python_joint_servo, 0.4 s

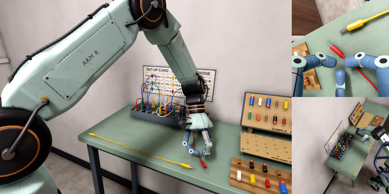R joints 9 39 93 -26 58 -40, 430 -176 26, -32 -35 -88, 58 66 -47, 16, tips 0 -16 133, 14 8 133, -14 8 132. Torso joints 231. Base. Camera -66 -344 428, 71 61 -34, 64 -76 -3
arm.servo_j([0.164, 0.682, 1.615, -0.450, 1.010, -0.706])
arm.gripper.move(0.016)
arm.move_thumb(0.000, -0.016, 0.133)
arm.move_index(0.014, 0.008, 0.133)
arm.move_middle(-0.014, 0.008, 0.132)
torso.move(0.231)
base.move(0.000, 0.000, 0.000)

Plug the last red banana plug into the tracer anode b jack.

arm.servo_j([0.173, 0.689, 1.683, -0.506, 0.920, -0.704])
